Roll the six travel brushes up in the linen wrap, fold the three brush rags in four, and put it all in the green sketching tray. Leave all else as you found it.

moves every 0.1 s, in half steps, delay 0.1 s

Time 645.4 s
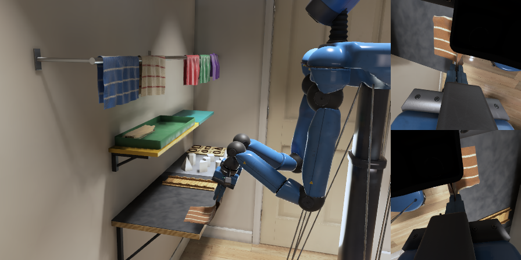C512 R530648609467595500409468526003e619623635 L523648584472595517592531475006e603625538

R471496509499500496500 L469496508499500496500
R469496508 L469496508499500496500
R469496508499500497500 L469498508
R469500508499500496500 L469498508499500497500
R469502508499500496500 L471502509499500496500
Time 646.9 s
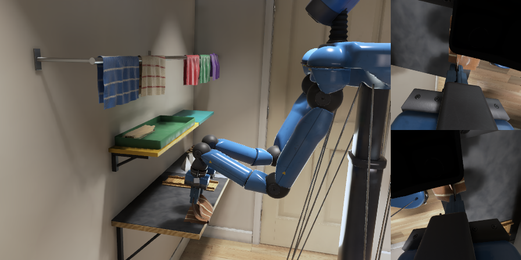C512 R507656616484599495405486527003e593614633 L499656591489599512595514473006e576618551

R490518503498500493500 L489518502498500495500
R496510501 L495510502
L499502502501500498500
R502498501 L502498501
hold
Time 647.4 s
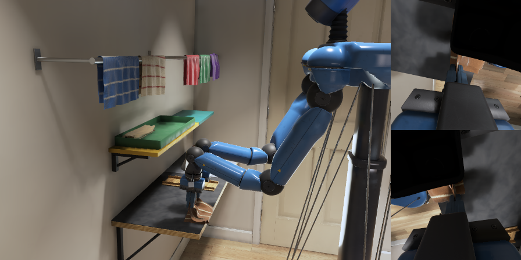C512 R504660617489599494404491527003e589612633 L497660592494599511596509474006e572616552

hold
hold
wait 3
R500500500 L500500500
R497506501499500496500 L498508499499500497500
R493514502499500491500 L496514499498500493500
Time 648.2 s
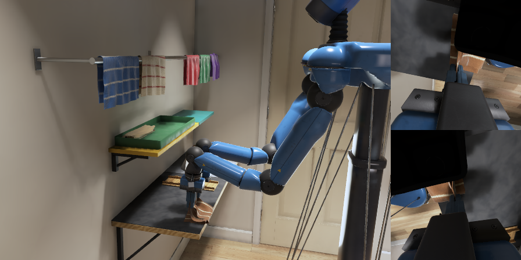C512 R504660617489599494404491527003e589612633 L497660592494599510596508474006e572616552

R490520505498500489500 L494520500497502490500
R490524505496500488500 L494522500498502489500
R492524504496500488500 L496522499498500489500
R495520502497500490500 L498520499497500490500
R499518502497500490500 L500518500497500490500
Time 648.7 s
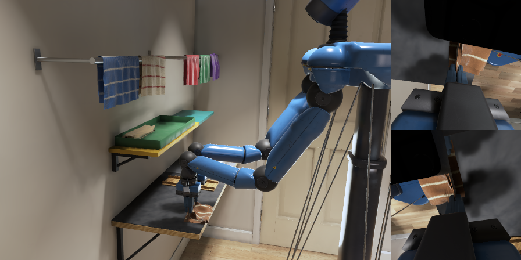C512 R501666618500600491404502527003e581608633 L495666592504600508596498473006e567613554

R502518501498500489500 L501518498497500490500
R500516500497500490500 L501516498497500490500
R502516501497500490500 L501516498497500490500
R502512501499500491500 L501512498497500490500
R502508501500500494500 L503508499498500493500
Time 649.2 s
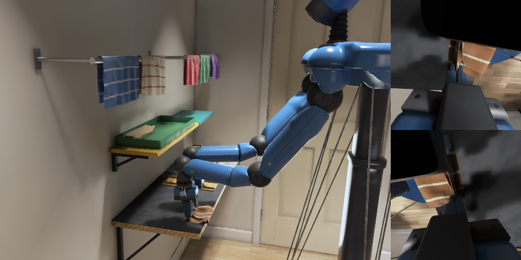C512 R502671618510599488404512526003e575603634 L495671591513599505596488473006e561610556

R502504501 L500504500499500497500
hold
hold
hold
R499502502500500500510 L500498500500500500505
R499502502500500500512 L500498500500500500508
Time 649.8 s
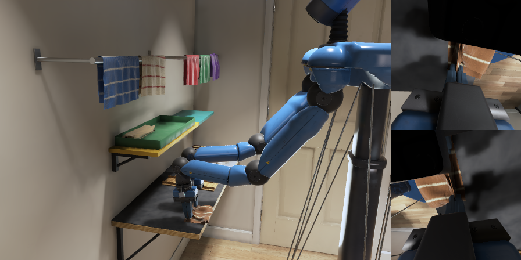C512 R502672618511599488405514526003e573601633 L496672591516599505595486473006e559608557

R497500501 L498498499
R497500501500500500519 L498498499500500500516
L497498501
R497498501500500500510 L497496501500500500507
R497490501499500502500 L497490501499500502500
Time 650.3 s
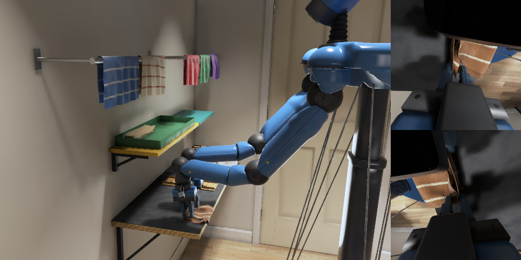C512 R501672618511599488405514526024e573601634 L495672591516599505595486473024e559608557

R497482501501500504500 L497484501501500504500
R498476499502500507500 L497476501502500507500
R498470499501500509504 L497472501503500510504
R497470501503500510500 L497470501503500510500
R496474501504500512505 L498472499504500512500
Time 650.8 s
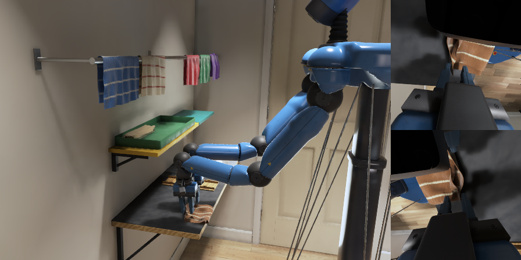C512 R500666618505599489404508527028e576603634 L494666592509599506596492473028e561610556

R501482498505500515500 L501476496505500515500
R506486496505500517504 L505478491505500515500
R514486490506500519500 L510480483507500517500
R520486486508502524505 L517480476509500522500
R525488483510502527500 L523480470510500525500
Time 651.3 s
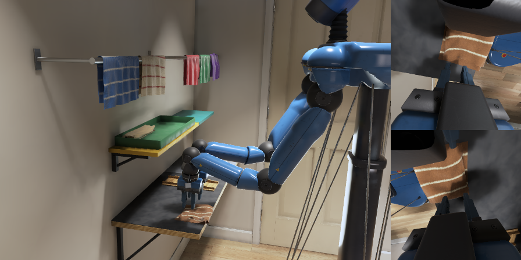C512 R502661617489599494404491527041e585610633 L495659589494599512596509473028e570615552

R528488480511500529504 L525480466510500525500
R529490478511500529500 L525482464510500525500
R531492479511500529504 L527484465510502525503
R529494478510500527500 L525488466510502525500
R527496478510500527504 L522492468509500522500
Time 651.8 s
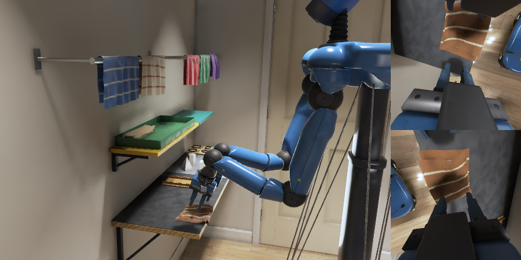C512 R510658612462592504411462525050e605620632 L503654580470593522590535475028e590623542

R526502475510502527500 L522496469508500520500
R526510475510502527504 L519498471508502520500
R526520473510502527500 L519500471508502520500
R526528469511502527504 L519500471506502519500
R526534469512502526500 L518500473507500517500
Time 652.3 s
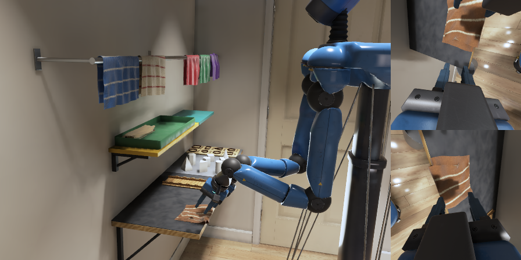C512 R517661604440579514424438522062e621624634 L508653571453583529581554477031e609625535

R525534473508502524503 L518500474507500515500
R519528477506502519500 L514502479506502513500
R515522482505502515500 L510502484503500510500
R508512490 L505500491
hold
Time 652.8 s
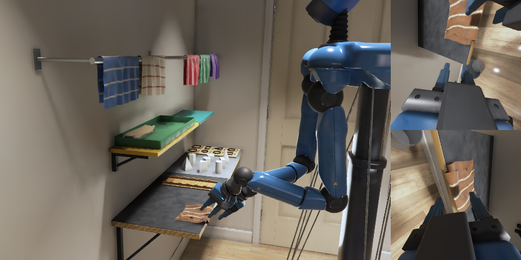C512 R523669598426565520438424518065e628624635 L512654565444576533574564480031e622623533

R497500501500500500500
hold
hold
hold
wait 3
R498486506494500498495 L494500506503496492500
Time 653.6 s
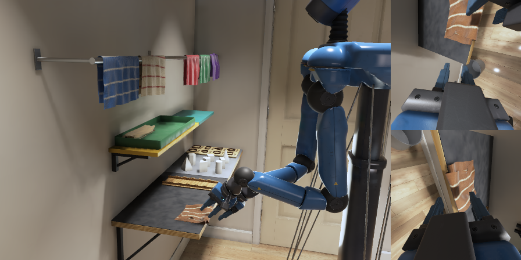C512 R522669598426564520438423518065e628624635 L512653565444576533574564480031e623623533

R493472513488500498490 L488500510503492484500
R490466517484500497500 L482500515506488479500
R489464519482500496485 L479500516505484474500
R487468519480500495500 L479500516506484472500
R486474521480500495500 L481500517506486472500
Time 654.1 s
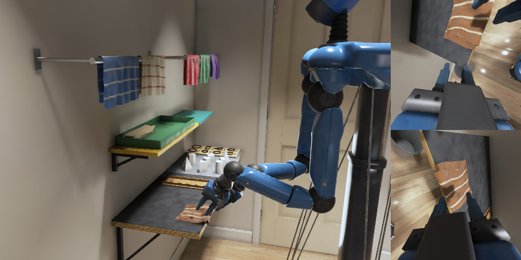C512 R520661602428569511436429528050e630625637 L508654569455584531586550491031e612625535

R486484522483502494500 L481500517505486474500
R484492522484502492496 L484500515504486476497
R481494523484502492500 L486502514505488474497
R482496526484504492500 L488504515505488474500
R482498527484506492500 L488504515502486475500
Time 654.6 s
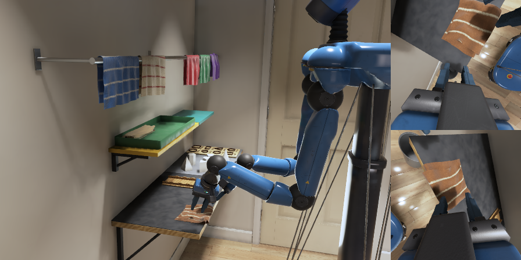C512 R516658608433575500432439540046e628625638 L503654573473591531596527505031e595624538

R480498527484506492496 L488504517502486475500
R477498524484504490500 L487504519504488476500
R476498521484504490500 L485504518506488479500
R474498518483506490500 L483504517506488483500
R475500517483506490496 L483504519507490487500
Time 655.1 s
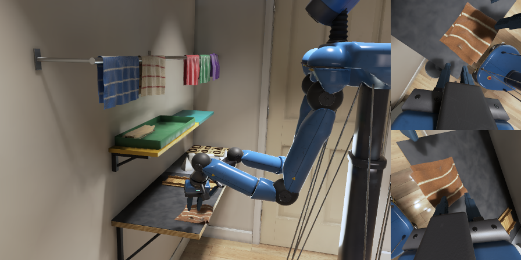C512 R509657615440580491429453552042e622624637 L499656578490594532598505518028e582621542

R472502513481508489500 L479506524507490492500
R468504512479510488500 L476508532510490495500
R464508513476510485500 L472512537511488498500
R462514512475512480495 L469514540513488500500
R462516512473512480500 L466516543514488503500
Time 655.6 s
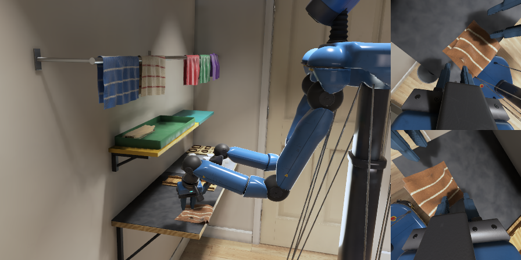C512 R500659619450584478429474566033e610622638 L493658586492592539596496528028e574618544

R462516510475512480500 L466518543516488503500
R467516509478512484500 L469518538514490503500
R471516509479510486495 L475518534511492504500
R478516507485508488500 L482518526509494503500
R486516504492504493500 L488516515508496503500
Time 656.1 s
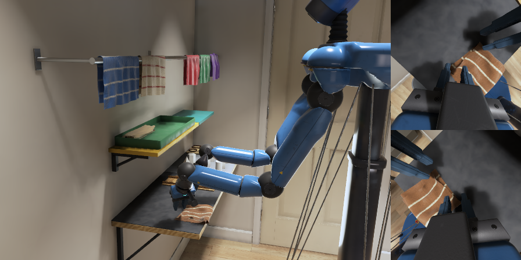C512 R491664621461585465435502576028e595616641 L484664597486586549593495536028e570616546

R496516501497502497500 L494518506
R500518500 L499518502
R500520500 L502518501
R500520500 L503520499
R502518501 L500520500
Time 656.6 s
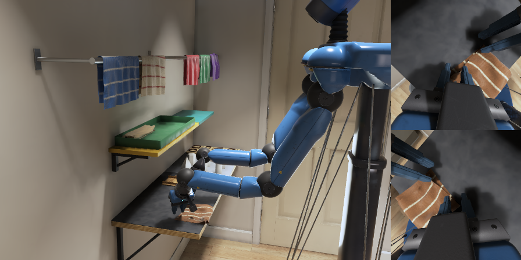C512 R489669621462585463436505577028e591614641 L483669598484584551593495537028e569616547

R500516500 L500518500
R500516500 L500514500
R500512500 L503510499
L500506500
L500502500
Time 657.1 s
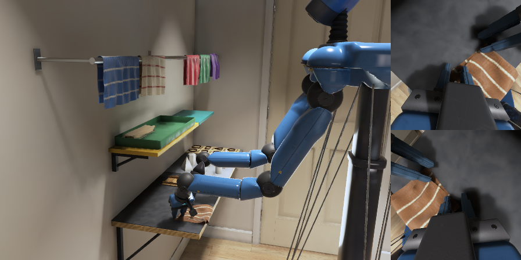C512 R489674621462585463436505577028e591614641 L483673598484584551593495537028e569616547

hold
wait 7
R501502498
R499504497
R497504497 L500500500
R499504497500500500496 L499502502500500500495
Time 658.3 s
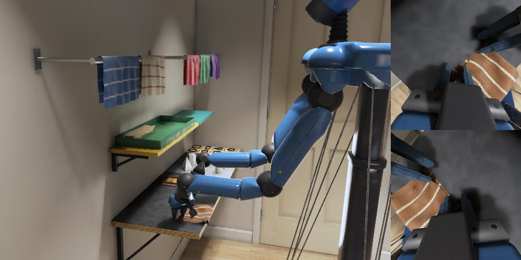C512 R489674621462585463436505577028e591614641 L483673598484584551593495537028e569616547

R501506498 L501500503
R501506496500500500491 L504500501500500500490
R504504495 L506500502
R504506495500500500495 L506500502500500500496
R504506495 L503502503
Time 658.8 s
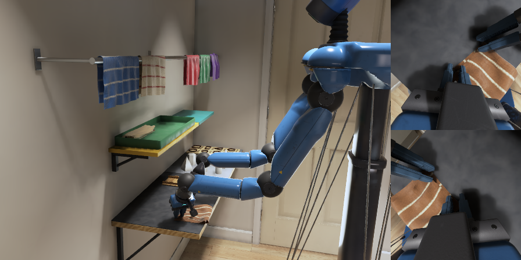C512 R489674620462585463436505577018e591614641 L484674599484584551593495537018e569616547

R504506495500500500495 L503502503500500500495
R504506495 L504500501
R506506496501500498497 L506500502500500500497
R506508494 L503500503
R505508493 L504502501
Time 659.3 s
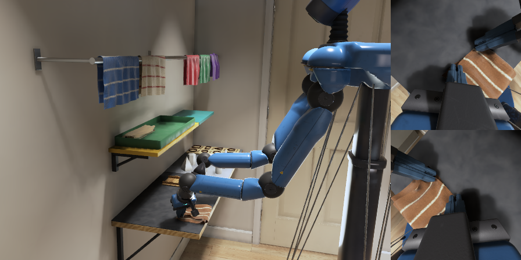C512 R490674619462585463436505577004e591614641 L485674600484584551593495537004e571616547

R506508494 L504502501
R506508496 L504504501
L504504501
R503508497
hold
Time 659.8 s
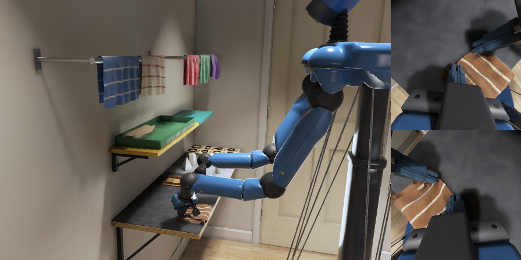C512 R490674618462585463436505577004e592614640 L486673600484584551593495537002e572617547

hold
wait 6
L495500496499496497506
L489498494499494496510
L487498493502494494500
L485496495502494494513
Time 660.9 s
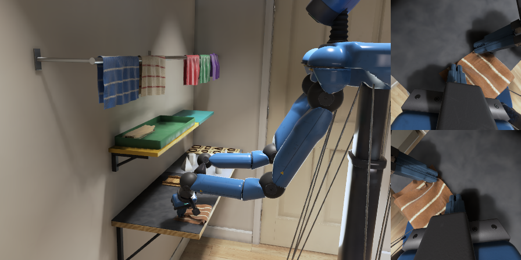C512 R490674618462585463436505577004e592614640 L485673599484585551592494539005e571616547

L487496495
L491498497501500496505
R504508499500500500500 L492500497
L492500497501500498505
hold
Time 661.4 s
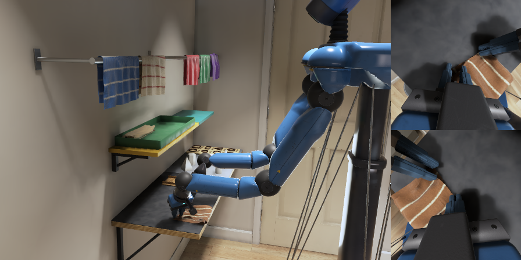C512 R490674618462585463436505577004e592615640 L482673598486584552590490542023e567615547

L499500497501500498500
L499502497
L498504499
L499506502
L500506500
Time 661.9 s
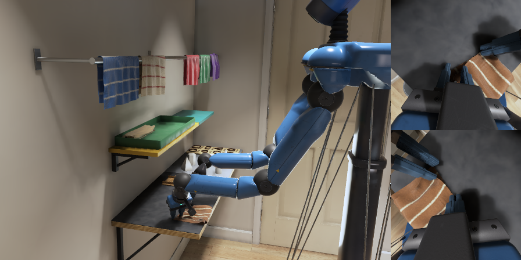C512 R490674618461584463436505577004e592615640 L482673598487584552590488542028e566614547

L500504500
hold
hold
R503508499
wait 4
L500498500500500500500
L500494500499500502500
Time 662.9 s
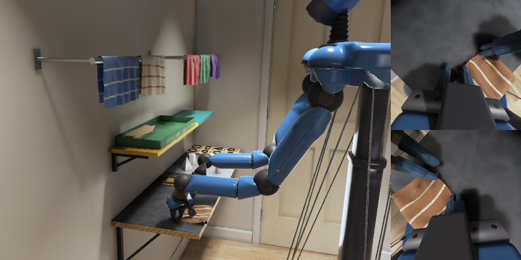C512 R491674618461584463436505577004e592615640 L482674598487584552590489542028e566614547

L501494496
L505498493499500502500
L505500493
L501504498
L500506500
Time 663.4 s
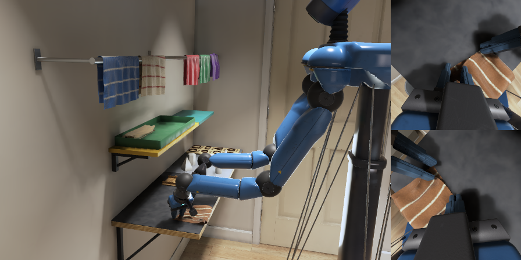C512 R491674618461584463436505577004e592615640 L482673597485584552590490542028e568615546

L500506500
L500504500
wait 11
L499504502
hold
hold
L499504502498500499495
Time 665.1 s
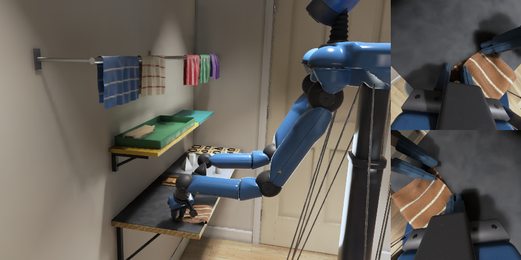C512 R491674618461584463436505577004e592615640 L483674597485584552590491542028e568615546

L501504503
L503504503501500498490
L505504504
L506504502500500500495
L506504502
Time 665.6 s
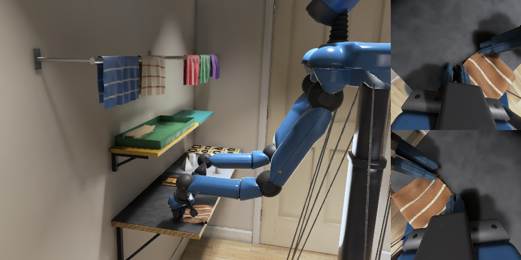C512 R491674618461584463436505577004e592615640 L483674597485585551590491542013e569615546

L505504504500500500496
L505504504
L506504502501502498497
L505504504
L505504504
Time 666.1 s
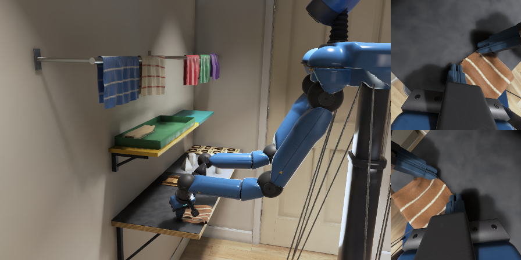C512 R491674618461584463436505577004e592615640 L484674598486584552591490541003e569616546

L506504502
L506504502
hold
hold
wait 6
R503506499 L502500501
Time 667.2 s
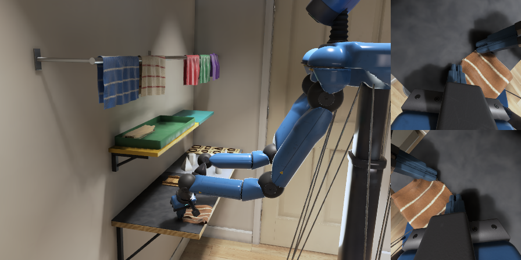C512 R491674618461584463436505577004e592615640 L485674598486584552591490541002e570616546

R503502499 L502498501
R505498498 L502494501
R505494498 L502492501
R503492499 L502490501
R503488499 L502486501
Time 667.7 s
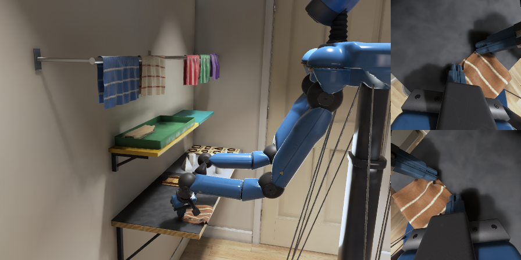C512 R491673618462585463436505577004e593615640 L486673598486584552591490541002e571616546

R504486499 L504484499
R507484498500500500495 L507484498
R510482497 L510484497
R511480498 L512482496
R511482498 L512482496
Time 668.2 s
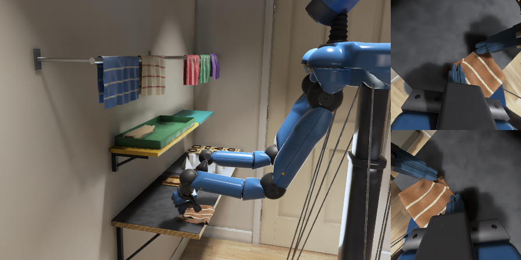C512 R493669617462585463436505577003e595616640 L487669598486584552591490541002e572617546

R508486496 L507486498
L504494499
L502498501
R502500501
hold
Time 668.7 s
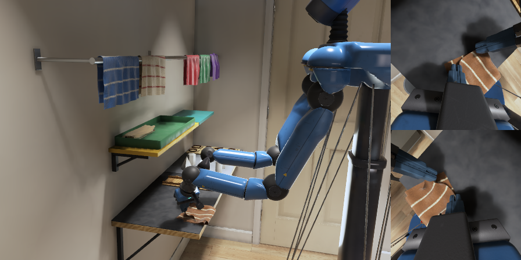C512 R494667617462585463436505577002e597617640 L489666598486584552591490541002e574618545

hold
R500500500
hold
hold
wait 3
R504494499 L504494499
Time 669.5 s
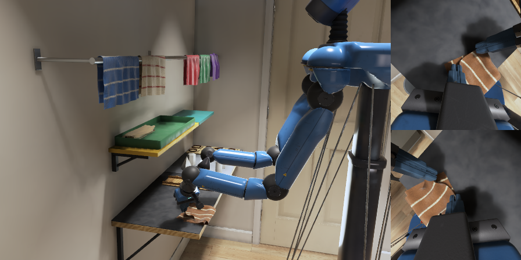C512 R494667617462585463436505577002e597617640 L489666598486584552591490541002e574618545

R507488498 L508488496
R510486497 L510486495
R512482496 L512482496
R514482496 L514480496
R512480496 L514480496
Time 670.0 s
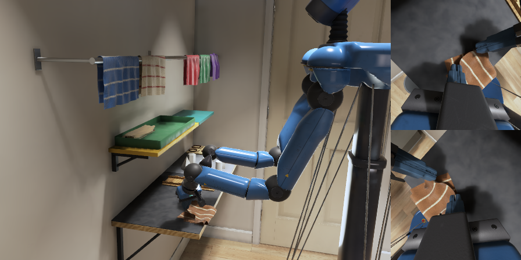C512 R497663616462585463436505577002e599618640 L491662597486584552591490541002e576619545

R513480494 L516482497
R515482495 L516480497
R517484495 L515482495
R515484495 L515484495
R514486496 L517486495
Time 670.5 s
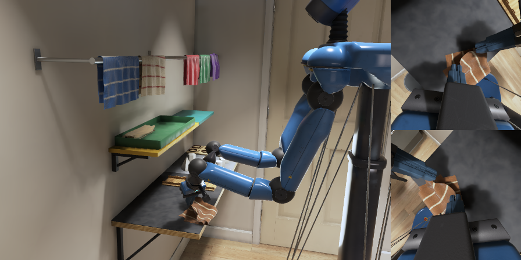C512 R501658615462585463436505577002e602619639 L495657596486584552591490541002e579620544

R516488497 L517488495
R517490495 L517488495
R517490495 L517488495
R518490496 L517490495
R519492494 L517490493
